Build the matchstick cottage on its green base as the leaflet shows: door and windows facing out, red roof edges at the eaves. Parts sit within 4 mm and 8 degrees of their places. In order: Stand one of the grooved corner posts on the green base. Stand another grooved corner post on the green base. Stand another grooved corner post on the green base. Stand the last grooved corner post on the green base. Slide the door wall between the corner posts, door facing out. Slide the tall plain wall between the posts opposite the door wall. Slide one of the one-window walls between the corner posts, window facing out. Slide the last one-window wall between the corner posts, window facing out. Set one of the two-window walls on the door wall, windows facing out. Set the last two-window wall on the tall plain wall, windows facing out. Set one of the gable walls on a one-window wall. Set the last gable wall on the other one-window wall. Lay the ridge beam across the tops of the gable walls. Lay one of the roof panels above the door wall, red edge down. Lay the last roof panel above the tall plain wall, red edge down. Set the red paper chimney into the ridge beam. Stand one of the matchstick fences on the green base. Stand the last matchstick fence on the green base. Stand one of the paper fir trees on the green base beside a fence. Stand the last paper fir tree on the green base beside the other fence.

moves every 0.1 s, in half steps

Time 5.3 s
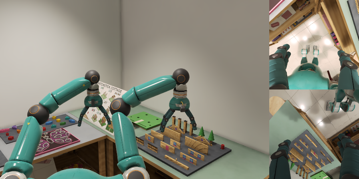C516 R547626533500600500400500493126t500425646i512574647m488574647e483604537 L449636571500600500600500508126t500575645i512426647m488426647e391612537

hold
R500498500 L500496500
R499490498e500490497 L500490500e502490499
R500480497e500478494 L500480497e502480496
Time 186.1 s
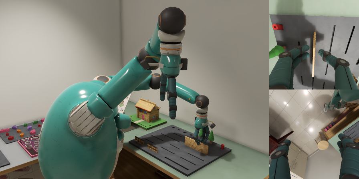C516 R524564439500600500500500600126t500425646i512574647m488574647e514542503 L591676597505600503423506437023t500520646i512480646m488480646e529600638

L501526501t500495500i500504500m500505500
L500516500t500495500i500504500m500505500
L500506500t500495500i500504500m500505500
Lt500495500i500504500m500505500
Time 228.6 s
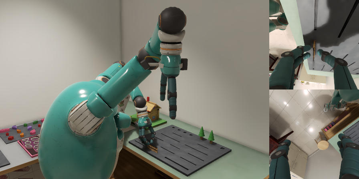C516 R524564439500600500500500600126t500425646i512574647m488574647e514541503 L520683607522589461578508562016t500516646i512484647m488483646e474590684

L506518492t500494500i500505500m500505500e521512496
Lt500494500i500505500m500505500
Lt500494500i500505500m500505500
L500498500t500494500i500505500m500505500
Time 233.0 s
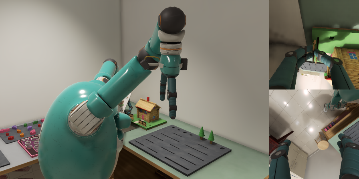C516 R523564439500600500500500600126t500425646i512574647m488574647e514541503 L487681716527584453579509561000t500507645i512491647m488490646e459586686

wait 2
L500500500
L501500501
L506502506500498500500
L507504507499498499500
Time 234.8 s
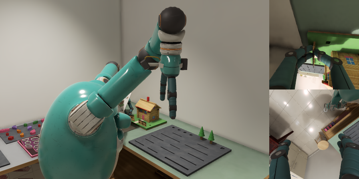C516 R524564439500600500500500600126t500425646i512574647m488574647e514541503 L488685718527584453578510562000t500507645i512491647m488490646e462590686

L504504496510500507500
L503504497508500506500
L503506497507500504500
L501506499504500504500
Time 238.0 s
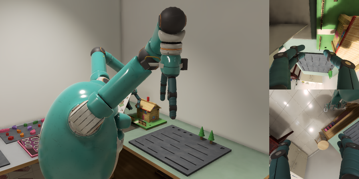C516 R524564439500600500500500600126t500425646i512574647m488574647e514542503 L498662698519591463581507558050t500534646i512467647m488467647e441566678

L591500422503506500500
L598500426503506500500
L602502430503506500500
L605502436503506497500
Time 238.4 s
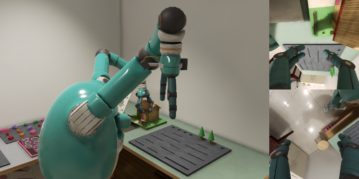C516 R524564439500600500500500600126t500425646i512574647m488574647e514541503 L521662681517592464584506554050t500534646i512467647m488467647e449569681

L608500439503506497500
L609498443504506499500
L609500446503506500500
L610500448503506500500
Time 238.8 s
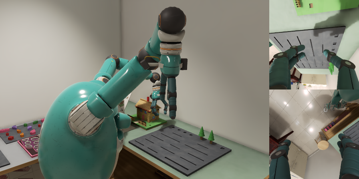C516 R523564439500600500500500600126t500425646i512574647m488574647e514541503 L542662670516593465586504551050t500534646i512467647m488467647e463580684

L610500448504506499500e591548494
L609500446503506497500
L610498445503506497500
L609500446504506499500
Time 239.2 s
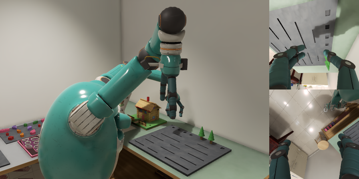C516 R523564439500600500500500600126t500425646i512574647m488574647e514542503 L568661657515593467589502546050t500534646i512467647m488467647e484590681

L610500445504506499500
L609502446504506499500
L605504447503504497500
L592512451503504497500
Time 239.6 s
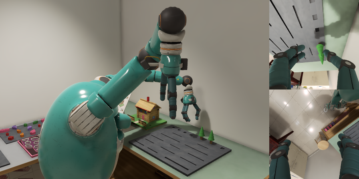C516 R524564439500600500500500600126t500425646i512574647m488574647e514542503 L591662645514594468591501542050t500534646i512467647m488467647e506598669

L575520459
L549526470
L524528482
L510518493
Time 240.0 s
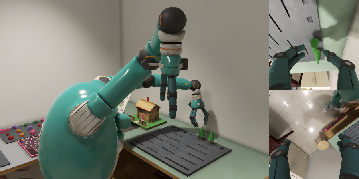C516 R524564439500600500500500600126t500425646i512574647m488574647e514542503 L600668640514594469591500541050t500534646i512467647m488467647e517603658

hold
L500500500
hold
L500502500t500495500i500505500m500504500
L503514497m500505500
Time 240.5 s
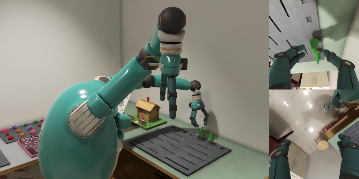C516 R524564439500600500500500600126t500425646i512574647m488574647e514542503 L600668640514594469591500542046t500532646i512469647m488469647e518604657

L506530494499500501500t500494500i500506500m500505500
L507542490t500494500i500506500m500505500
L509544489t500494500i500506500m500505500
L506538489t500494500i500506500m500505500
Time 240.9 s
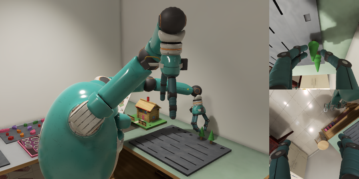C516 R524564439500600500500500600126t500425646i512574647m488574647e514542503 L602677637514594468591501541033t500525646i512476647m488475647e520608654

L504530490t500494500i500506500m500505500
L502516496t500494500i500506500m500505500
L500506497t500494500i500506500m500505500
Lt500499500i500506500m500505500
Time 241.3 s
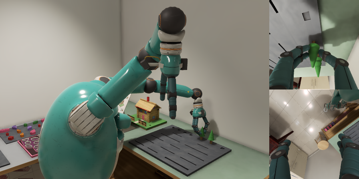C516 R523564439500600500500500600126t500425646i512574647m488574647e514542503 L602680637514594468591501542022t500520646i512481647m488480647e521610652

Li500501499m500506500
Lt500495498i500503498m500502499
Lt500490497i500504498m500502499
Lt500492498m500501499
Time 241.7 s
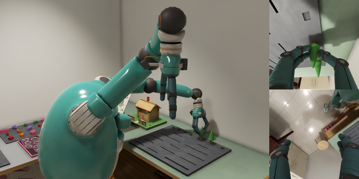C516 R524564439500600500500500600126t500425646i512574647m488574647e514542503 L602680637514594468591501542020t500519646i512482647m488481647e521610652

Lt500494498i500504499
L500498500m500503499
L500490500
L500480500
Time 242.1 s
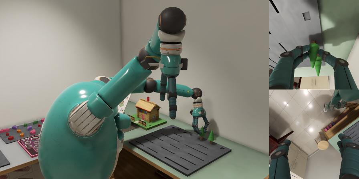C516 R524564439500600500500500600126t500425646i512574647m488574647e514542503 L602678637514594468591501542020t500519646i512481647m488481647e521610653

L500474500i500505499m500504499
L496472501
L480468511
L460464522
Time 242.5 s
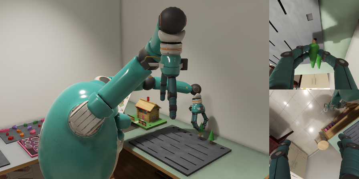C516 R524564439500600500500500600126t500425646i512574647m488574647e514542503 L599672638514594469591500542020t500519646i512482647m488481647e518606656

L433468534
L408474543e414458581
L393482550
L388486551t500494498
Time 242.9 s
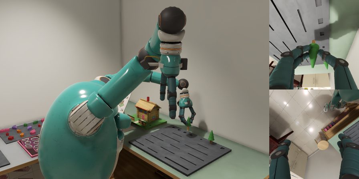C516 R523564439500600500500500600126t500425646i512574647m488574647e514541503 L579667647514594469591500542020t500519646i512482647m488481647e501598672

L387490549m500504498
L387488552
L387488552
L387490552m500504499
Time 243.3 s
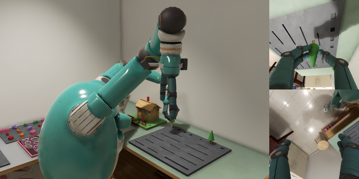C516 R523564439500600500500500600126t500425646i512574647m488574647e514542503 L555664659514594469591500542020t500519646i512482647m488481646e479589683

L387490552
L388488551
L388488554
L390490555
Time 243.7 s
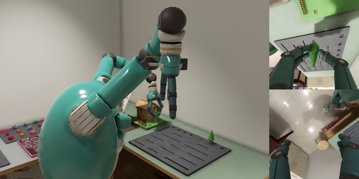C516 R523564439500600500500500600126t500425646i512574647m488574647e514542503 L531662670514594469591500542019t500519646i512482647m488481646e458576683

L391490559e424450481
L396490565
L403490575
L407494585501502501500
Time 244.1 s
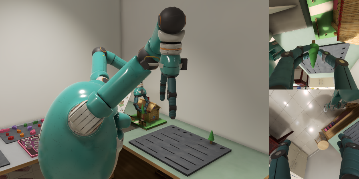C516 R523564439500600500500500600126t500425646i512574647m488574647e514541503 L509660685514594469591500542019t500519646i512482647m488481646e444566679

L417494593
L428496599
L439500607
L449502612
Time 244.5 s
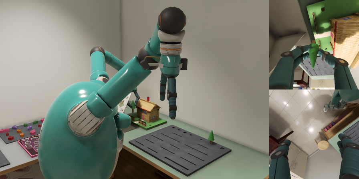C516 R523564439500600500500500600126t500425646i512574647m488574647e514541503 L494659707514594469591500541019t500519646i512482647m488482646e441566678

L455506615
L463514609
L490534579
L513552546
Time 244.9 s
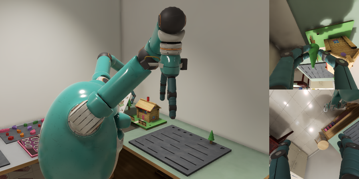C516 R523564439500600500500500600126t500425646i512574647m488574647e514541503 L489664726514594468591500541019t500519646i512482647m488482646e451575683

L522552518
L517540503
L510522499
hold
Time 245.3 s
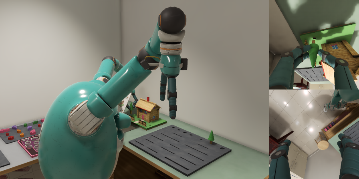C516 R523564439500600500500500600126t500425646i512574647m488574647e514541503 L492672727514594469591500541019t500519646i512482647m488482646e457582685

hold
hold
L500502500
L499506501
L499510501500498500500
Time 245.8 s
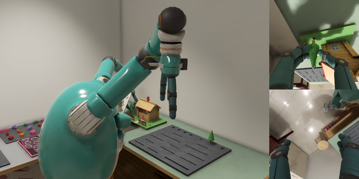C516 R523564439500600500500500600126t500425646i512574647m488574647e514541503 L492672728514594469591500541019t500519646i512482647m488482646e458582685

L500512503
L500512503
L499512501500500497500
L499512501
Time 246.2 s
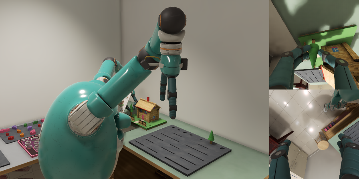C516 R524564439500600500500500600126t500425646i512574647m488574647e514541503 L492675728515594469591499542019t500519646i512482647m488482646e459583685

L499512501499498499500
L500510500
L501506499
L503504497
